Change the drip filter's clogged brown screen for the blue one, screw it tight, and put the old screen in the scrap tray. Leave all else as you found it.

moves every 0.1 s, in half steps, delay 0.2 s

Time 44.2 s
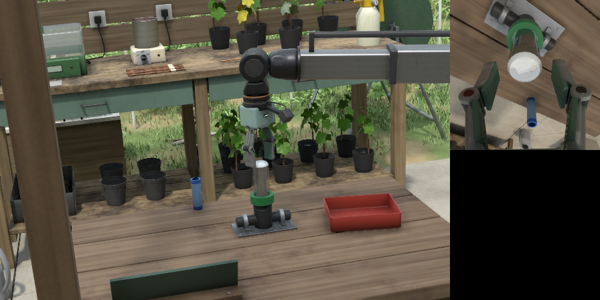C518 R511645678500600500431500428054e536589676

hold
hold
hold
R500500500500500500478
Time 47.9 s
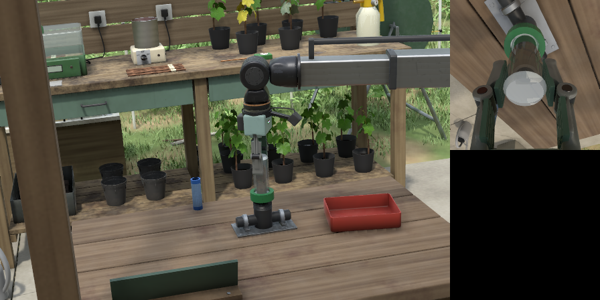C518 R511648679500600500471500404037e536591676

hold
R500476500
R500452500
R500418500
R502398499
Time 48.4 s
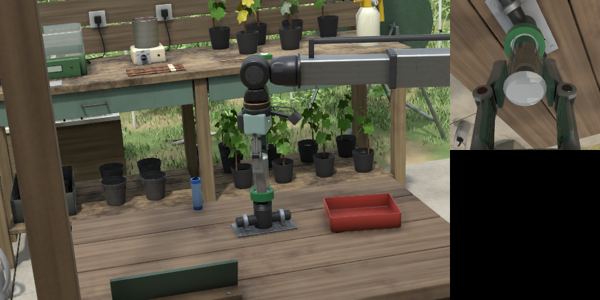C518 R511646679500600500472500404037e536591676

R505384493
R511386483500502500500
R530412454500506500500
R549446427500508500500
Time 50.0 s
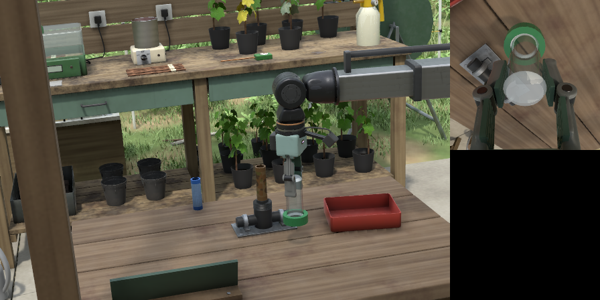C518 R528655653500600500462500408037e553596654

R500550500
R500536500
R501522502
hold
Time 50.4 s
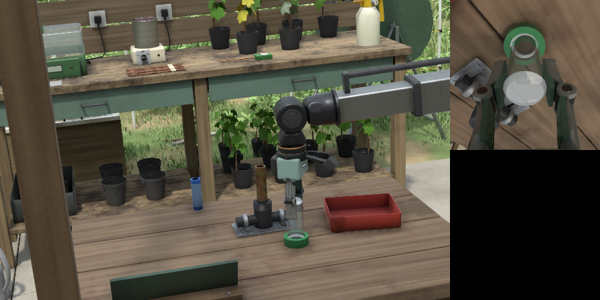C518 R528668653500600500462500408037e553608654

R500504500
R500502500
hold
hold
R500502500500500500527
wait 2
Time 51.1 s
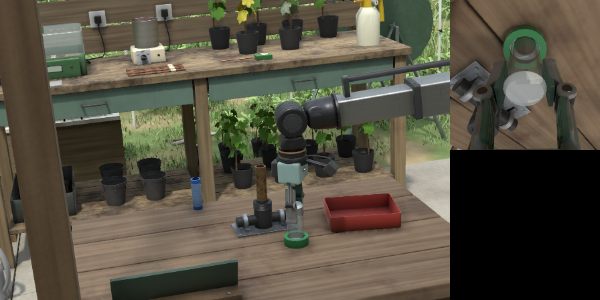C518 R528669653500600500462500408037e553610654

hold
hold
hold
R500488500
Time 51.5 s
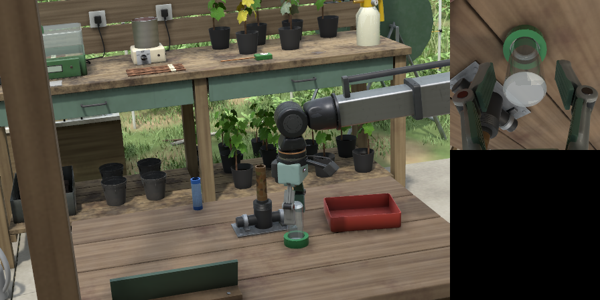C518 R528670653500600500462500408065e553611654

R500464500
R500430500
R500398500
R493378508500502500500
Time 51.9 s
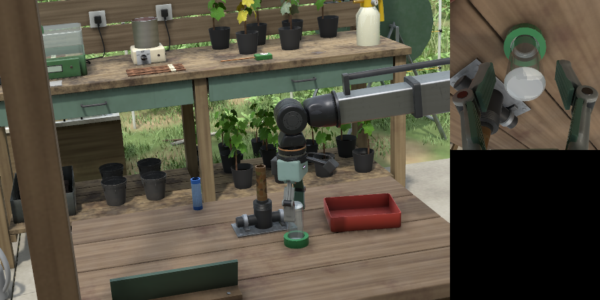C518 R528667653500600500462500408065e553609654

R484374525500504500500
R466390551500508500500
R447422577500510500500
R433456598500514500500
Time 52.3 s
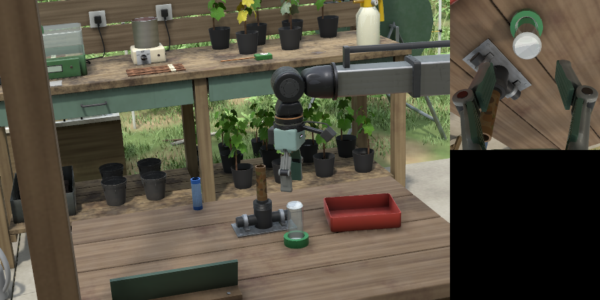C518 R528650654500600500461500408065e553594655

R425482609500516500500
R432512601500514500500
R447546577500510500500
R467566548500506500480
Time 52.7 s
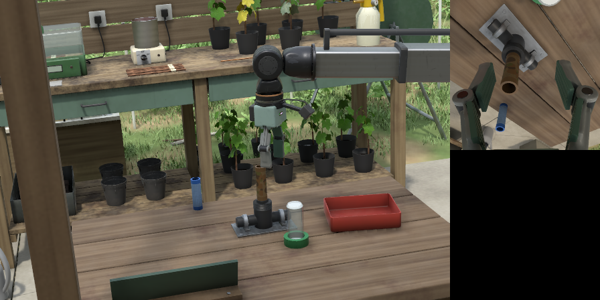C518 R516640670500600500454500411065e543585667

R484566525
R494548510
R499528503
hold
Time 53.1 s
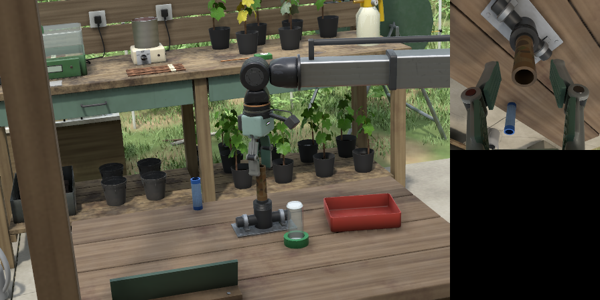C518 R511649678500600500451500413045e536592676

hold
hold
R500500500500500500478
hold
hold
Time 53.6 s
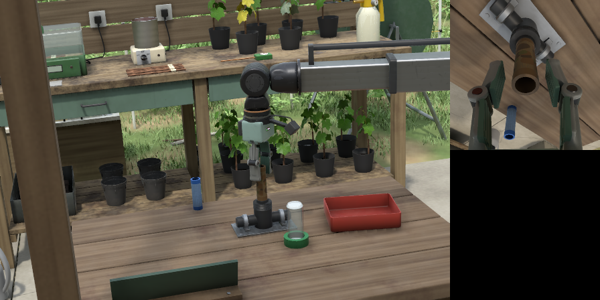C518 R511652679500600500451500413045e536595676

hold
hold
hold
hold
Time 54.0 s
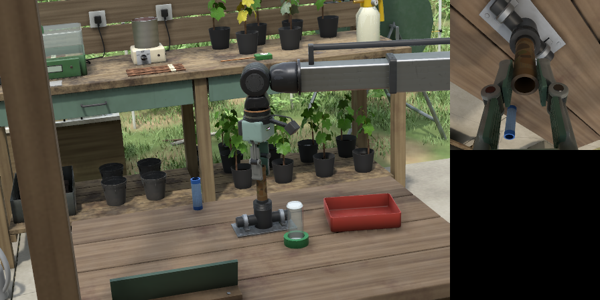C518 R511652679500600500451500413025e536595676

hold
R500478500
R502456499
R516434500
R537428500500502500500
R568448504
R596476504500504500500
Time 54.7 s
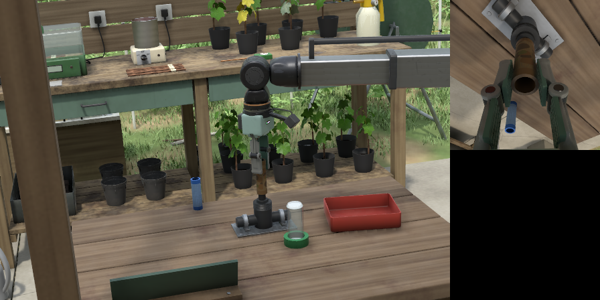C518 R511646679500600500451500413025e536590676

R617500504
R628512505
R631514506500502500500
R633516505500504500500
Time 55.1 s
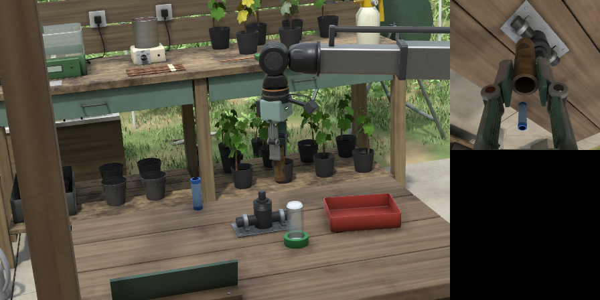C518 R522640679500600500449500414025e550585677

R633516505
R631522506
R624538505501502497500
R609558504501504497500
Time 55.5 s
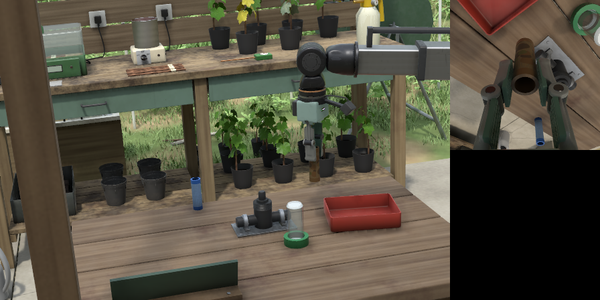C518 R546643680499600500448500415025e571587677

R582584503
R556602501500502500500
R530602502
R513590499
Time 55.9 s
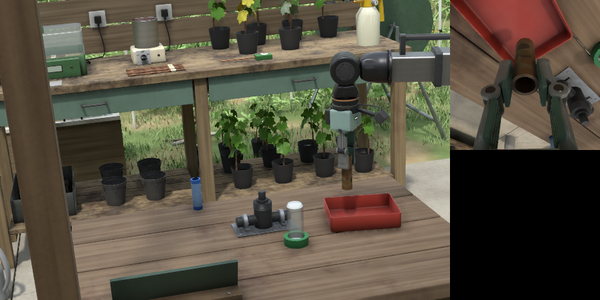C518 R565651681500600500446500416025e589595677

R504568500
R500548500
R500528500
hold
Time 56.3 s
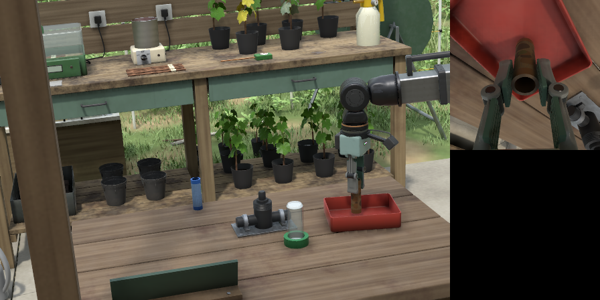C518 R569665681500600500446500416025e593607677

hold
hold
R500502500500500500537
hold
hold
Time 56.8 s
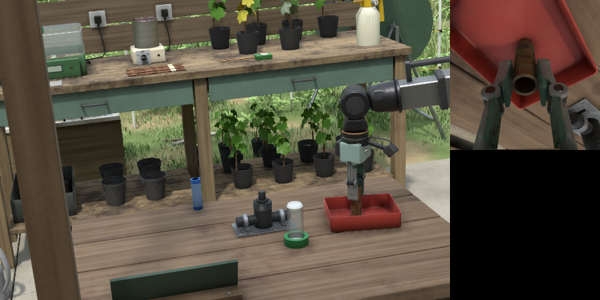C518 R569670681500600500446500416025e593610677

hold
hold
hold
R500486500
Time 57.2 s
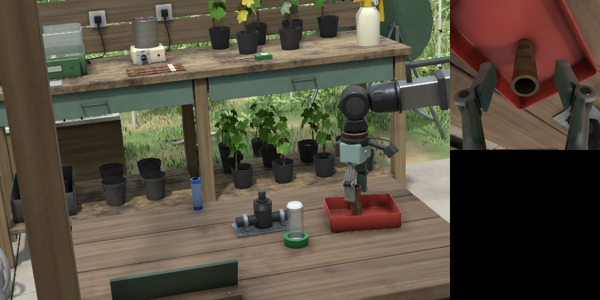C518 R569670681500600500446500416062e593610677

R500462500
R490434503
R474412510
R441418521
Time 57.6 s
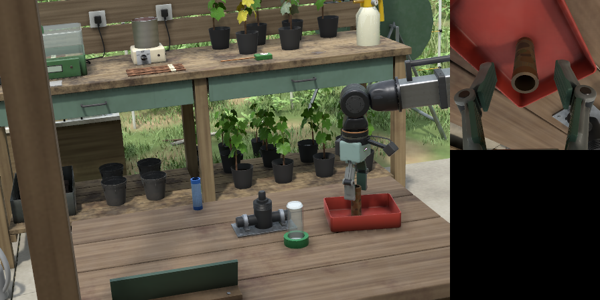C518 R569669681500600500446500416063e593609677

R402444533
R371472543
R350490551
R343498554
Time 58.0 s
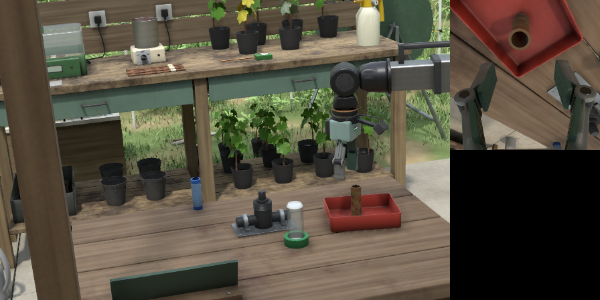C518 R561655683500600500446500416062e586598680

R341500555
R341502555
R341502555
R341502555
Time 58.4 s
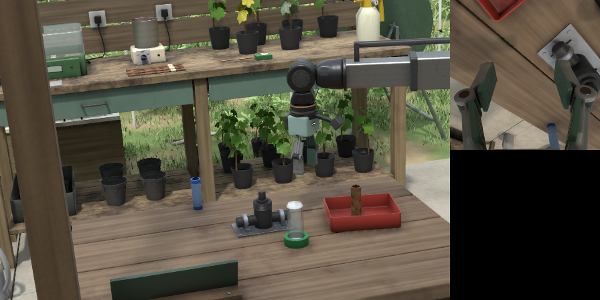C518 R539654691500600500446500416062e560597688

R339502556
R339502556
R339502556
R343506554500504500500
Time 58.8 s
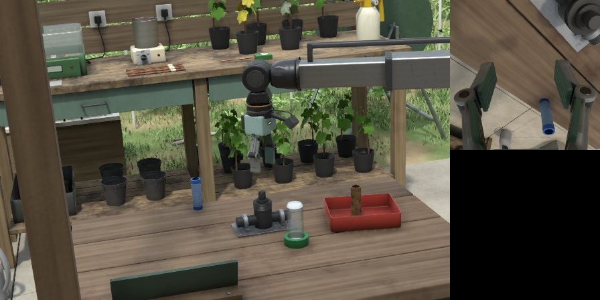C518 R510654701500600500446500416062e534597696

R351510552500508500500
R367516545500512500500
R392516536501512502500
R427514524501510502500
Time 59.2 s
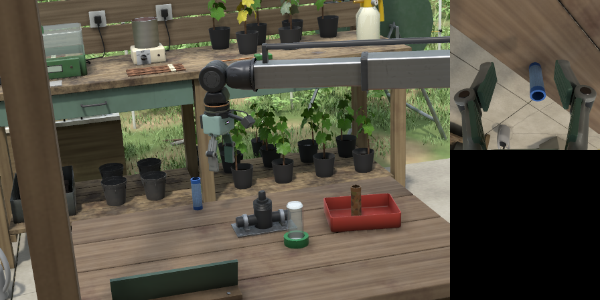C518 R484655710501600500445500417062e508598705

R460508515
hold
hold
hold
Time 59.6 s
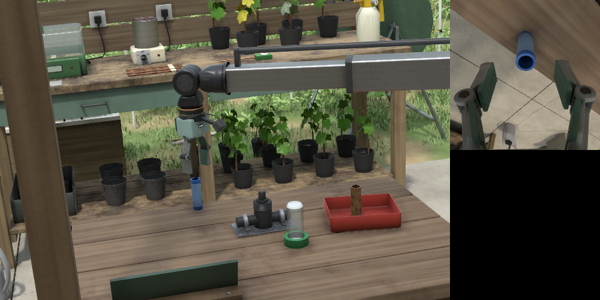C518 R470657715500600500440500420062e494600709

hold
R500516500
R498532501500502500483
R498550501
R496558502
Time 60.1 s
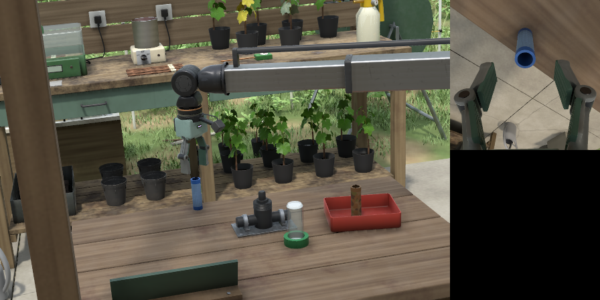C518 R469658715500600500440500420062e493601710

R498558501
R498548501
R500532500
hold
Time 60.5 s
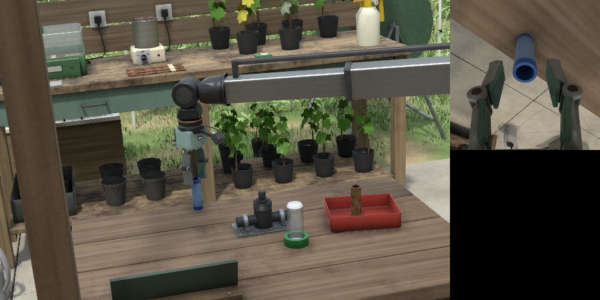C518 R469667716500600500439500421045e493608710

R500506500
hold
R500500500500498500477
hold
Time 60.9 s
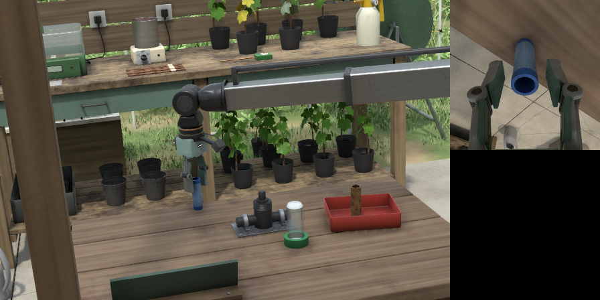C518 R469671716500600500439500421046e493612710

hold
hold
hold
hold
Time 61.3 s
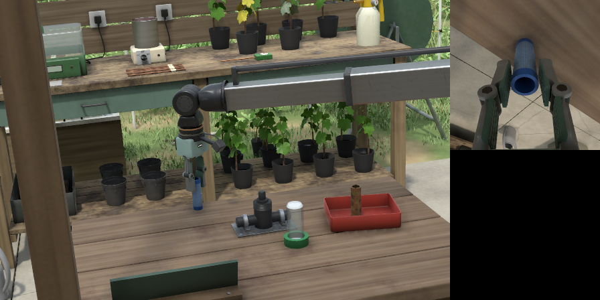C518 R469671716500600500440500420025e493612710

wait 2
R500478500
R500452500
R504416498
R508394493
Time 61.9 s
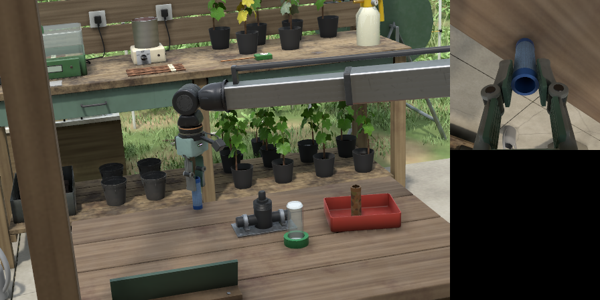C518 R469669716500600500440500420025e493612710

R523384480
R542390463
R564412442
R581440428
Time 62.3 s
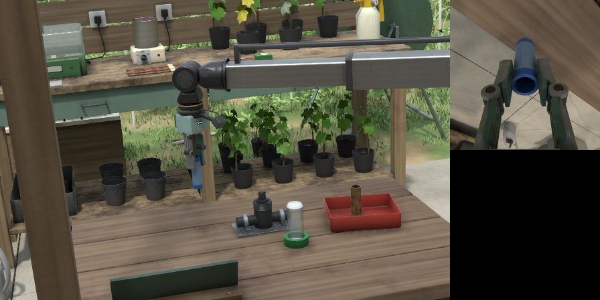C518 R471653714500600500440500420025e494598709

R594468418
R599488414
R601498410
R601502410
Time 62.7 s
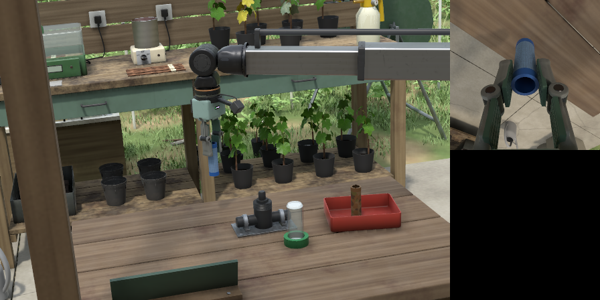C518 R484643702500600500440500420025e506587699

R600504413
R597504415
R583504427
R564502442
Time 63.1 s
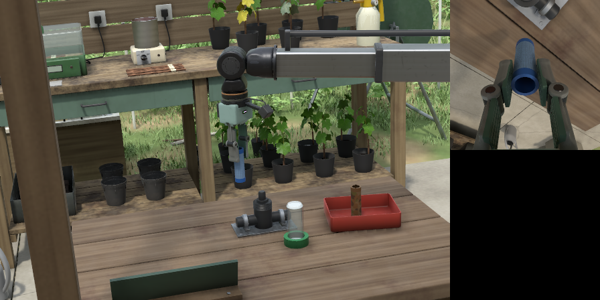C518 R500643688500600500440500420025e523587686

R540502464
hold
hold
hold
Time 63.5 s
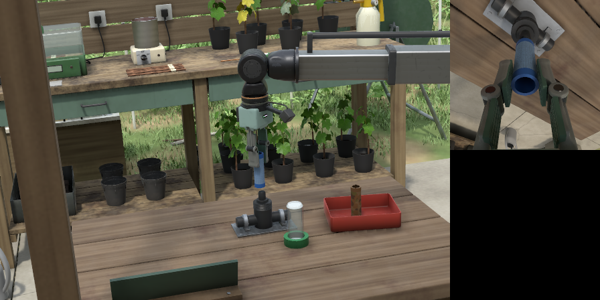C518 R510644679500600500440500420025e535588677

hold
R500510500
R500522500
R500530500
R500534500
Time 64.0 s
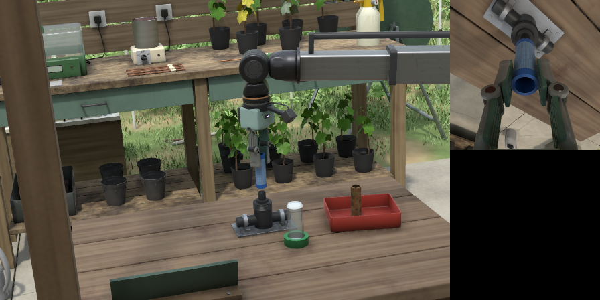C518 R511644678500600500440500420025e536588676

R500532500
R500530500
R500520500
hold
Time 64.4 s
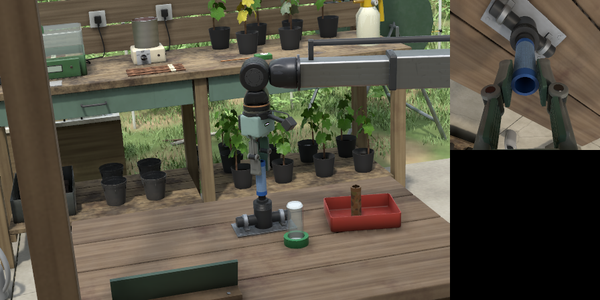C518 R511649678500600500440500420025e536593676

hold
hold
hold
R500500500500500500537
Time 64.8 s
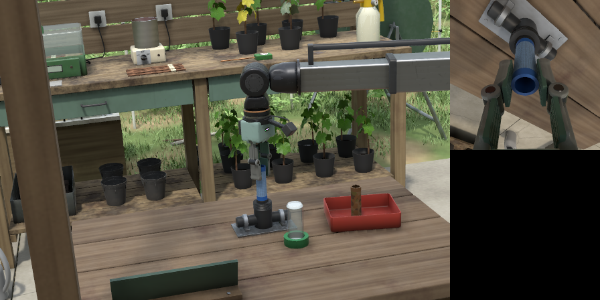C518 R511652678500600500440500420025e536595676

hold
hold
hold
hold
hold
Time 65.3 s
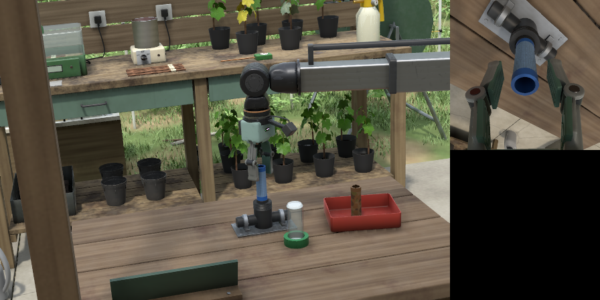C518 R511652678500600500440500420060e536595676

R500490500
R500470500
R505450493500500500510
R514432481
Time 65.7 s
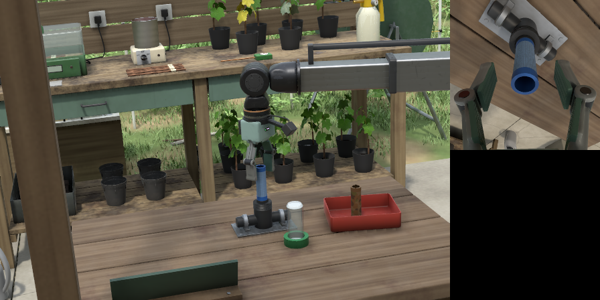C518 R511651678500600500440500420062e536595676

R530438459
R546462434
R559488415
R568508403
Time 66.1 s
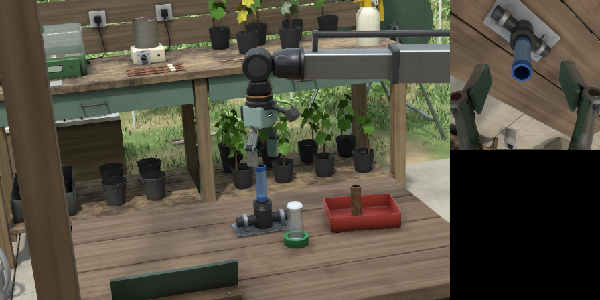C518 R514641674500600500440500420072e538587674

R564528405
R559552415
R543566437
R527568462
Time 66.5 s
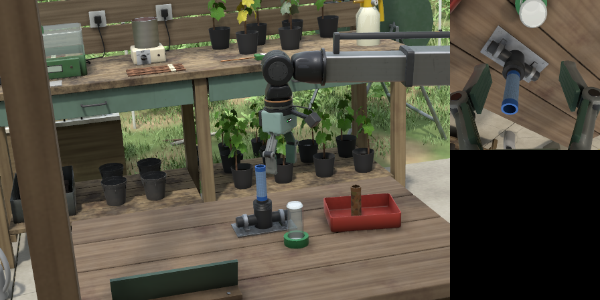C518 R524643659500600500440500420072e548586661

R513552482
R505532493
hold
hold
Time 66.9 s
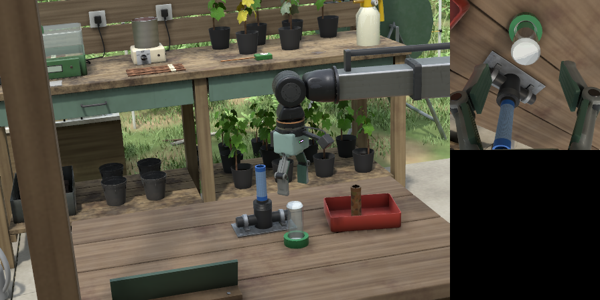C518 R528653653500600500440500420072e553595654

hold
hold
R500520500
R500542500500500500483
R500560500
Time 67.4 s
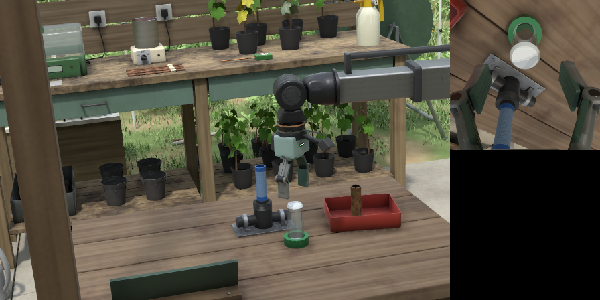C518 R528654653500600500440500420072e553597654

R500566500
R500562500
R500554500
R500536500
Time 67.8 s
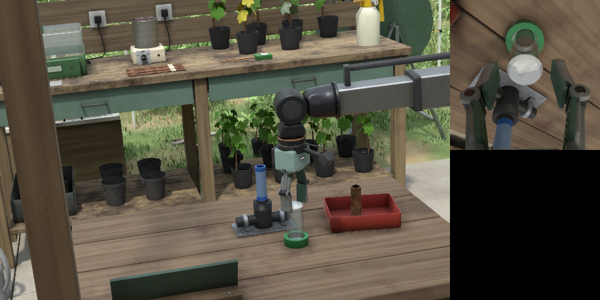C518 R529663653500600500440500420055e553604654

hold
hold
hold
R500500500500500500478
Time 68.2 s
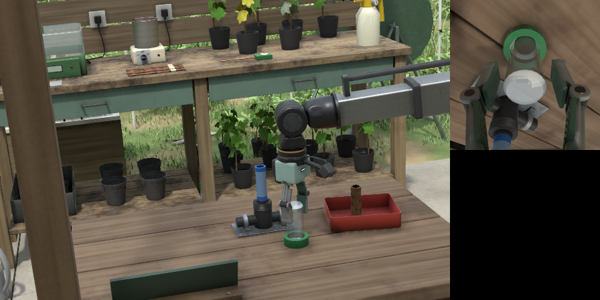C518 R529669653500600500440500420055e553610654

hold
hold
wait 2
R500502500
hold
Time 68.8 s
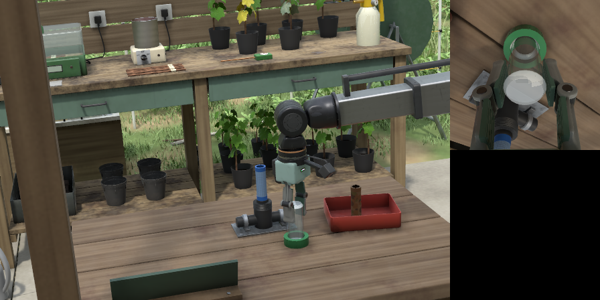C518 R529669653500600500440500420038e553610654

R500500500500500500495
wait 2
R500476500
R500448500
R500410500
R500382500
R500366500
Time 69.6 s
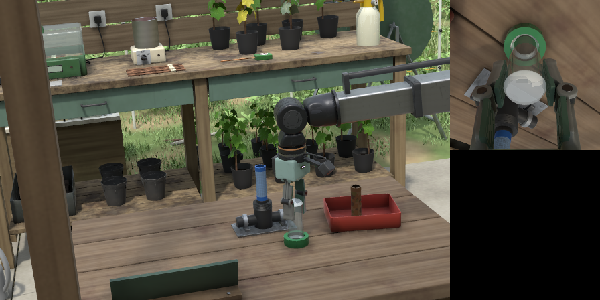C518 R528666653500600500440500420038e553607654

R499360503
R492360511
R482366526
R464386551
